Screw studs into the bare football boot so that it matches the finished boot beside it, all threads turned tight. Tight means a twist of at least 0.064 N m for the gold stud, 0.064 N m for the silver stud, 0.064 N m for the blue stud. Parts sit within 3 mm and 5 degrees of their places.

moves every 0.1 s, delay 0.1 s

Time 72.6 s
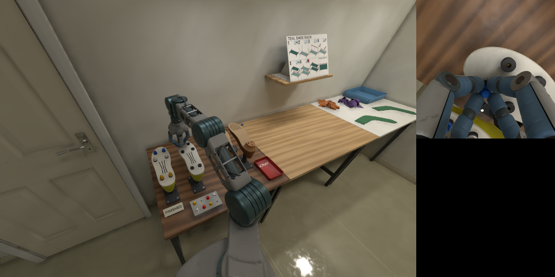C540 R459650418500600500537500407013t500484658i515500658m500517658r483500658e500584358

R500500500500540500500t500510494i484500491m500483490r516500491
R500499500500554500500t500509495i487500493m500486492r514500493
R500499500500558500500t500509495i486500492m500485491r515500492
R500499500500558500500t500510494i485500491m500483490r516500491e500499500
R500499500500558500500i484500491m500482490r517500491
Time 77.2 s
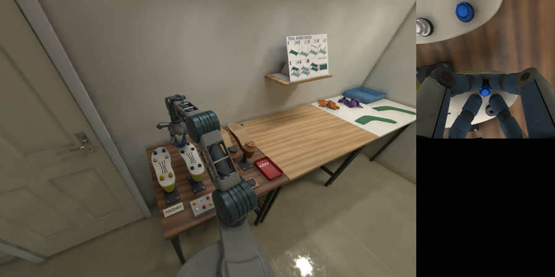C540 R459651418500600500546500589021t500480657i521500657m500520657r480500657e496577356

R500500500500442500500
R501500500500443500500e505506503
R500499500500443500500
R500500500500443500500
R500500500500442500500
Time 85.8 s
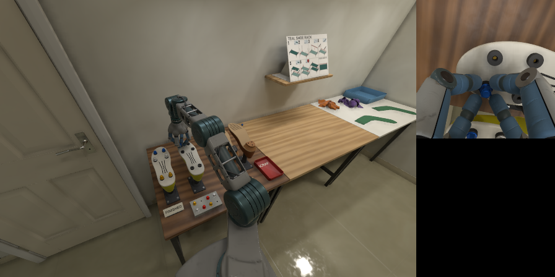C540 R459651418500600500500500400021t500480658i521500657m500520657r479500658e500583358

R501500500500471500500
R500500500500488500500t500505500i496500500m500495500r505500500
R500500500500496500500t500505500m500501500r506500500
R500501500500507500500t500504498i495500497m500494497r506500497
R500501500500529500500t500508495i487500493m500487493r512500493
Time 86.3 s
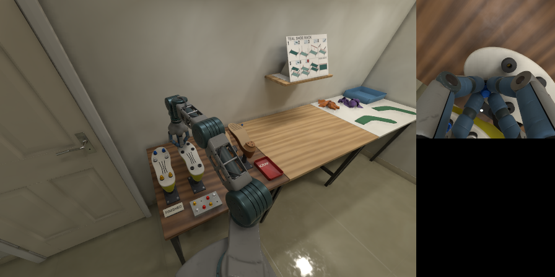C540 R459651418500600500537500407014t500485658i516500658m500518658r484500659e500585358

R501500500500548500500t500509495i484500492m500484492r514500492
R500500500500557500500t500510495i484500492m500484492r515500492
R500499500500558500500t500510494i484500491m500482490r517500490
R500499500500558500500t500511494i483500491
R500500500500558500500
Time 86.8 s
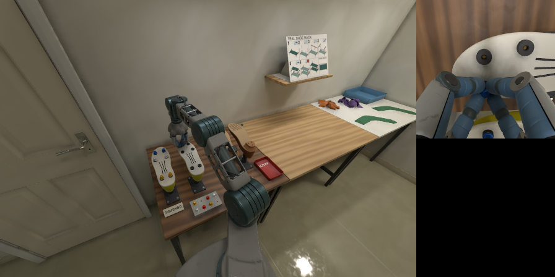C540 R459651417500600500452500412011t500486657i513500657m500516657r485500657e500583358

R500499501500558500500e499499500
R500499501500558500500
R500499501500558500500
R500499501500558500500
R500499501500558500500
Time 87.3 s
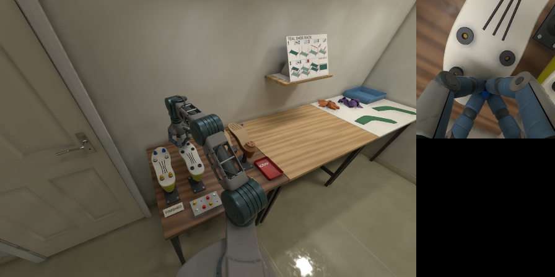C540 R459651417500600500400500497011t500486657i513500657m500516657r485500657e499581358

R500499501501558500500
R500499502501558500500
R500499502500558500500e499500500
R501499502500558501500
R501499502500558500500
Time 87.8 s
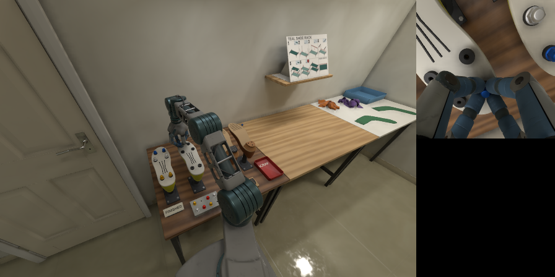C540 R459651417500600500447500585011t500485657i513500657m500516657r485500657e498579357

R501499502500558500500
R501499502500558500500
R501499501501558500500
R501499501501558500500
R502499501500558500500e499498499
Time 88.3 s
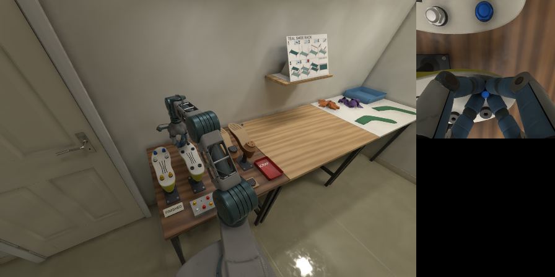C540 R458651417500600500546500589011t500486657i513500657m500516657r485500657e496577356

R502499501500558500500
R502499501500558500500
R502499500500559500500
R502499500500559500500
R501499500500558500500
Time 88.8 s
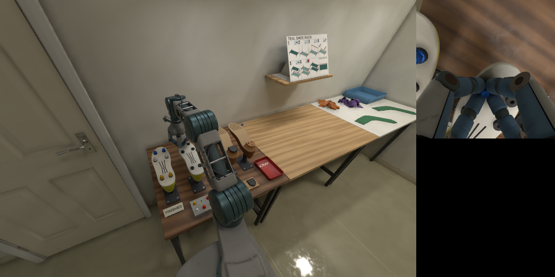C540 R459651417500600500600500505011t500485657i513500657m500516657r485500657e494576355

R501499500500558500500
R501499500500550500500t500506497i489501495m501489495r511501495e499499499
R501499500500529500500t500501499i498500499m500498499r502500499
R501499500500511500500t500498500i502500500m500502500r498500500
Rt500496500i504500500m500504500r497500500
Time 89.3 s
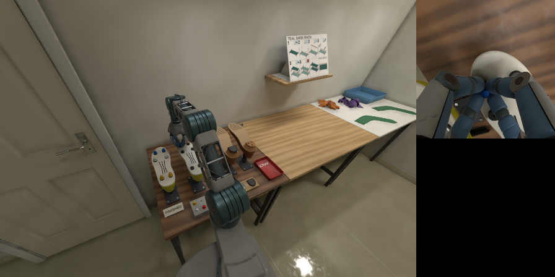C540 R459651418500600500575500433013t500484657i514500657m500517657r483500658e492575354

hold
hold
Rm500500499
R499500500500498500500i503500500m500499500
R500500500500481500500t500499500m500500501r499500500
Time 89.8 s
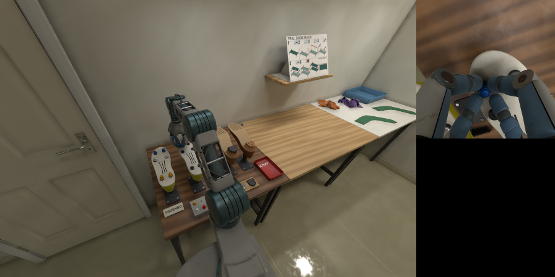C540 R459651418500600500574500433020t500481657i517500657m500520657r481500658e493575354

R500500499500460500500
R500500499500447500500m500501500
R500500500500443500500r499500500
R500500500500443500500
R501500500500443500500i501500500
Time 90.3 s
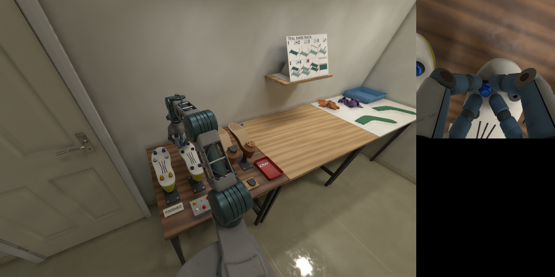C540 R459651417500600500600500505021t500480657i520500657m500520657r480500658e494575355

R500500500500443500500
R500500500500443500500
R500500500500443500500e506505503
R501500500500443500500
R501500500500443500500
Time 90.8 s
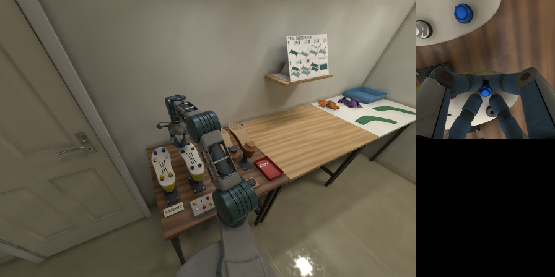C540 R459651418500600500548500588021t500480657i521500657m500520657r480500658e496577356

R499500500500443500500
R499500500500443500500
R501500500500443500500
R501500500500443500500
R500500500500443500500
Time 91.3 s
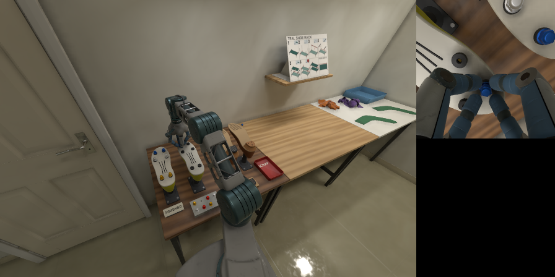C540 R459651417500600500450500586021t500480657i521500657m500520657r479500658e497579357

R499500500500443500500e503507503
R500500500500443500500
R500500500500443500500
R500500500500443500500
R499500500501443500500
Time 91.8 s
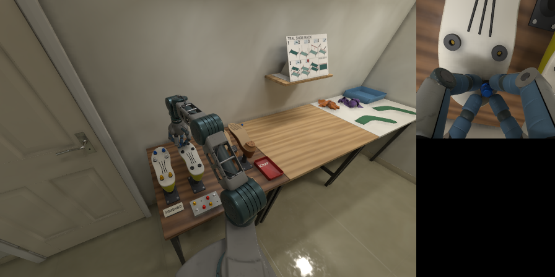C540 R459651417500600500400500502021t500480657i521500657m500520657r479500658e499581358

R501500500501443500500
R501500500500443500500
R500500500500443499500
R500500500500443500500
R500499500500443500500
